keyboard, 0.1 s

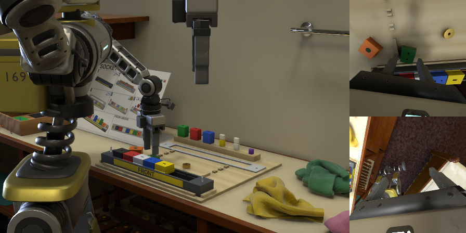R 41 132 834, 0 100 0, 0 0 -100, 110. L -79 516 1624, 0 100 0, 48 0 -87, 50. Base. Camera 1361, 0 24 97, 100 0 0

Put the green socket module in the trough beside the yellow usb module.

L> f12
